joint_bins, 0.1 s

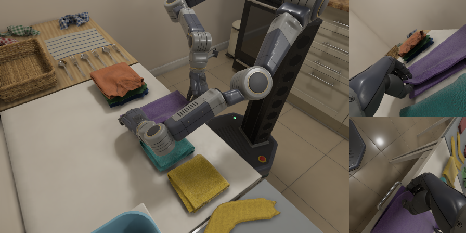R joints -6 64 -88 79 56 -66 -30, 398 143 807, 40 -24 -88, -29 88 -37, 14, tips 15 33 124, 21 63 125, 4 63 126, -13 62 122, -28 64 110. L joints 28 60 -51 17 112 -79 -108, 632 213 807, 17 -43 -89, -24 86 -46, 11, tips 15 -33 124, 21 -59 125, 4 -61 125, -13 -65 123, -28 -72 110. Torso joints 560. Base. Camera 651 783 1415, -20 -67 -71, -96 28 0

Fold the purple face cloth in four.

128 128 128 128 128 128 128 80 128 130 128 129 126 129 128 128 128 128 130 128 128 132 128 128 128 128 128 128 128 128 84 128 126 128 128 130 129 127 130 128 128 127 128 128 128 128 128 128 128 128
